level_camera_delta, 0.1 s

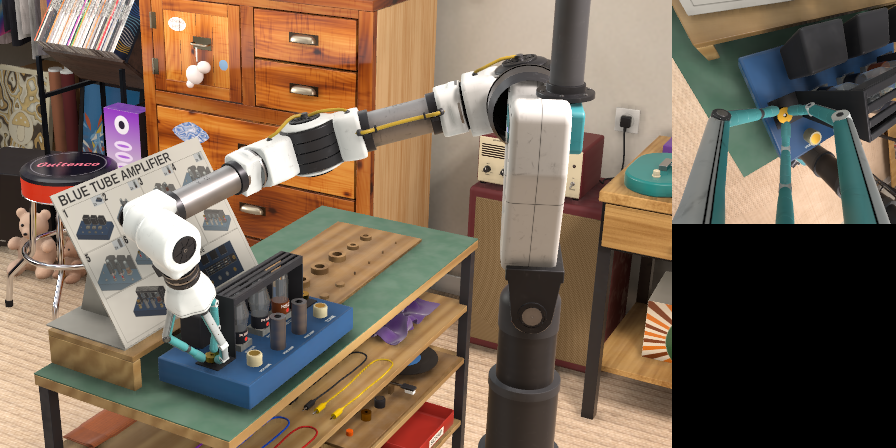R -214 915 1694, 15 91 40, 96 -22 15, 17, tips 0 -15 198, 12 6 198, -12 10 198. Base. Camera 992, 0 37 93, 100 -1 0

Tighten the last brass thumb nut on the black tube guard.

R499501501502579502485t500512496i483493494m516483493 B500500500
